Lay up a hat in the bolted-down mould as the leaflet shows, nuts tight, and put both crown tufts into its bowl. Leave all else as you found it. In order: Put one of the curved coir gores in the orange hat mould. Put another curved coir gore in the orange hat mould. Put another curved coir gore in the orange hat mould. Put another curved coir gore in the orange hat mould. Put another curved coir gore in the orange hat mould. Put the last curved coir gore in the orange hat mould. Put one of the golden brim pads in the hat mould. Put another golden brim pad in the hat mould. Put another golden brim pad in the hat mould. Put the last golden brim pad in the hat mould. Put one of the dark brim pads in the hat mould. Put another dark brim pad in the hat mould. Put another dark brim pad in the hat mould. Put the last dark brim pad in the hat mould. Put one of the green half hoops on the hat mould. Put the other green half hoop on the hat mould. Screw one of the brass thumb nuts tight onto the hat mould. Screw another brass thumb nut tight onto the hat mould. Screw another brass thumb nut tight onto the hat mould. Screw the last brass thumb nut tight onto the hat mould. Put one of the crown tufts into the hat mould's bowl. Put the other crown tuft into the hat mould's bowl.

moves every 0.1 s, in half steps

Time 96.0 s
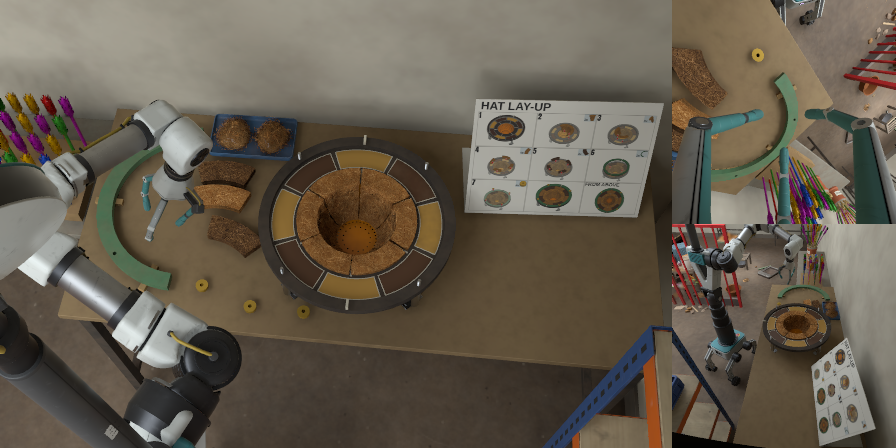C562 R391890454462592492409461482073t500457699i537522700m463522700e357797399

R514518523491530491500
R524534544483552485500
R531548562478572480500
R540558575476588476500
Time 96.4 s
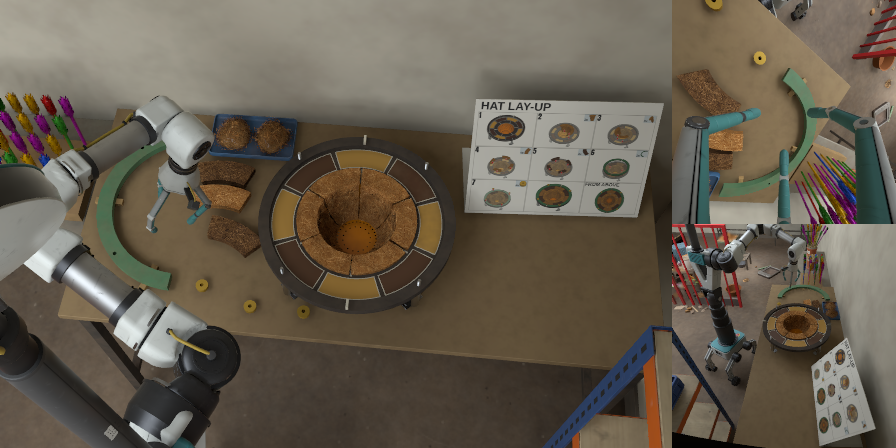C562 R396897463469595493406470516081t500453699i540523700m460523700e357803404

R543564583476600474500e511574557
R545568589478606472500e517578559
R545570589482610473500e521578557
R546570591486612473500
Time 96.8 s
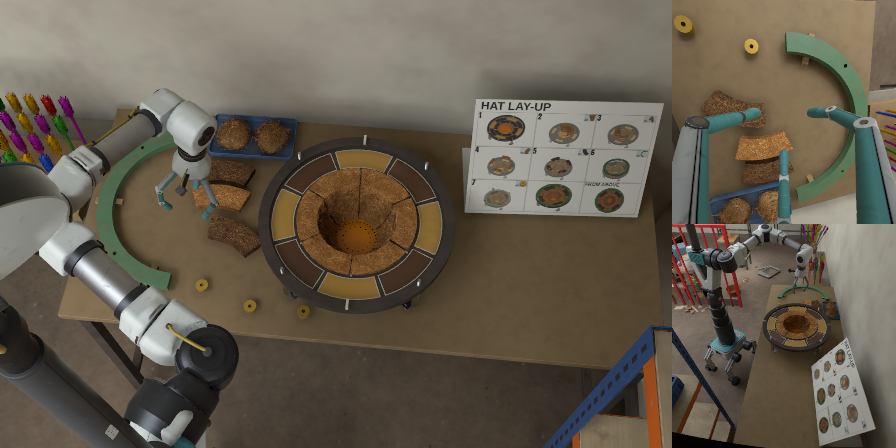C562 R404909478482598496430490571081t500453699i541523700m460523700e359816413

R545568589490612475500
R545566585494608476500
R541562579498600478500
R533550565501582482500e531562538
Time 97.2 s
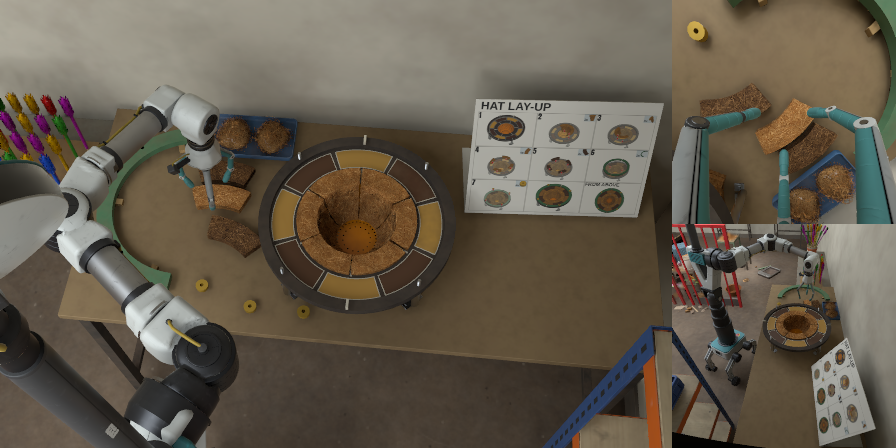C562 R412921494495600498484501599081t500453699i541523700m460523700e364830421

R526538548501564486500e529546532
R516522529503542492500
R509512515504526496500
R504504506
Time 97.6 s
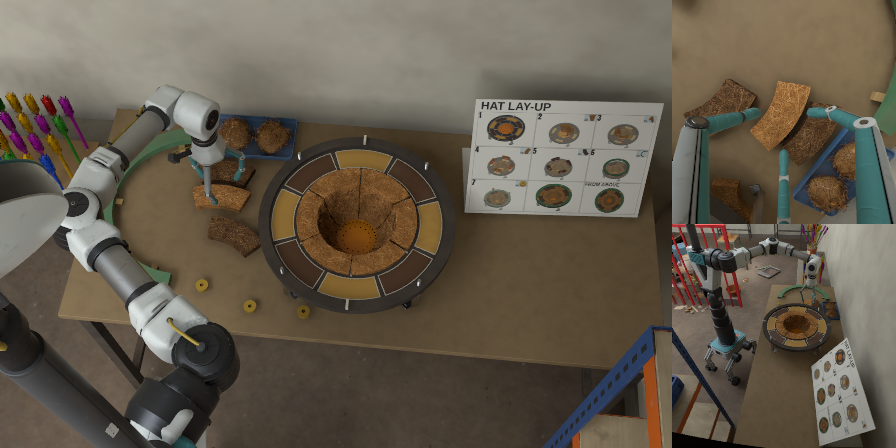C562 R415925499500600500509500600081t500453699i541523700m460523700e367835424

hold
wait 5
R500496496
hold
hold
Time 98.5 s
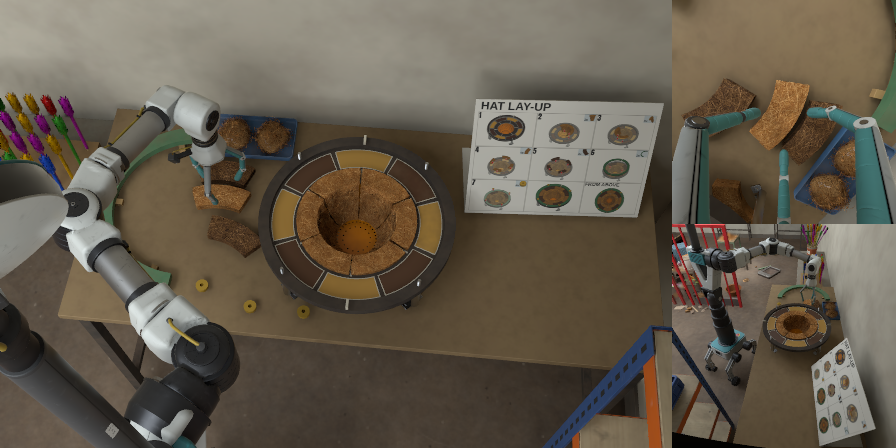C562 R415925500500600500510500600081t500453699i541523700m460523700e367836425

R500514496
R500532496498502498500
R500542496
R502538496
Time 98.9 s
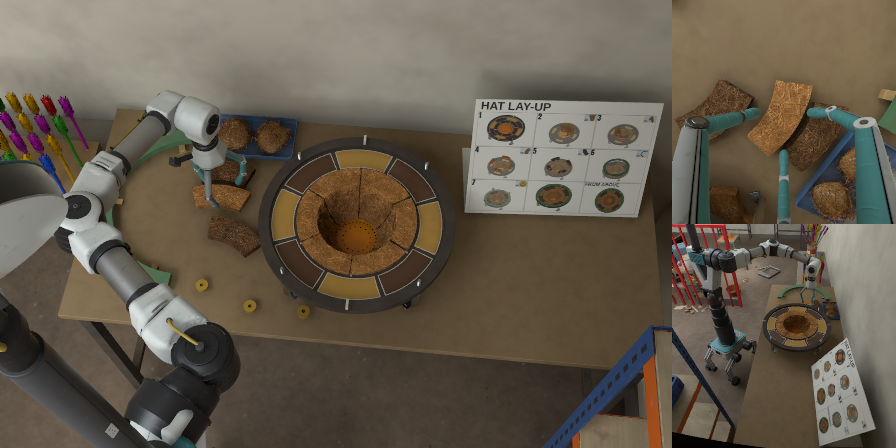C562 R415931499501600499511501599081t500453699i541523700m460523700e367839425

R502530496
R502524496
hold
R500508496
